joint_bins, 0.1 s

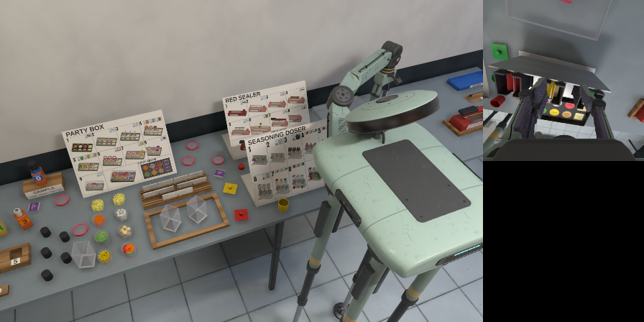R joints 18 111 91 52 -111 -102 -86, 659 -465 995, -6 -1 -100, 23 -97 0, 58. Torso joints 611. Base. Camera -491 682 2107, 65 -25 -72, -36 -93 0

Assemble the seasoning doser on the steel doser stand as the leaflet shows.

127 128 128 128 128 128 127 124 128 128 128 128
